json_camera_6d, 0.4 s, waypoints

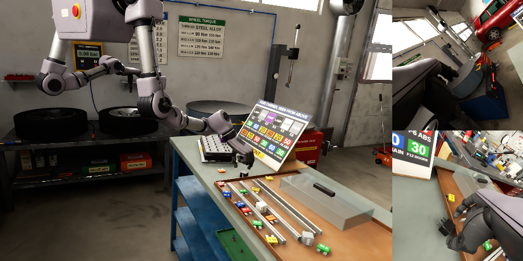R 198 153 1074, -1 95 32, 93 13 -35, 25, tips 15 19 124, 23 74 126, 5 44 74, -11 40 66, -27 38 59. L -335 -262 1460, 20 73 66, -67 59 -45, 96, tips 15 12 123, 26 -105 124, 5 -106 125, -16 -106 122, -40 -102 103. Base. Camera 508, 5 -95 -29
{"right": {"position": [0.198, 0.153, 1.074], "rotation": [0.376, -0.294, 0.879, 0.927, 0.129, -0.353], "gripper": 0.025, "thumb": [0.015, 0.019, 0.124], "index": [0.023, 0.074, 0.126], "middle": [0.005, 0.044, 0.074], "ring": [-0.011, 0.040, 0.066], "little": [-0.027, 0.038, 0.059]}, "left": {"position": [-0.335, -0.262, 1.460], "rotation": [0.717, 0.349, -0.603, -0.669, 0.588, -0.454], "gripper": 0.096, "thumb": [0.015, 0.012, 0.123], "index": [0.026, -0.105, 0.124], "middle": [0.005, -0.106, 0.125], "ring": [-0.016, -0.106, 0.122], "little": [-0.040, -0.102, 0.103]}, "base": [0.000, 0.000, 0.000]}

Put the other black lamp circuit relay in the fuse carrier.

{"right": {"position": [0.200, 0.158, 1.066], "rotation": [0.380, -0.275, 0.884, 0.925, 0.127, -0.358], "gripper": 0.025, "thumb": [0.015, 0.019, 0.124], "index": [0.023, 0.074, 0.126], "middle": [0.005, 0.044, 0.074], "ring": [-0.012, 0.041, 0.065], "little": [-0.027, 0.038, 0.059]}, "left": {"position": [-0.335, -0.262, 1.461], "rotation": [0.717, 0.350, -0.603, -0.669, 0.588, -0.455], "gripper": 0.096, "thumb": [0.015, 0.012, 0.123], "index": [0.026, -0.105, 0.124], "middle": [0.005, -0.106, 0.125], "ring": [-0.016, -0.106, 0.122], "little": [-0.040, -0.102, 0.103]}, "base": [0.000, 0.000, -0.001]}
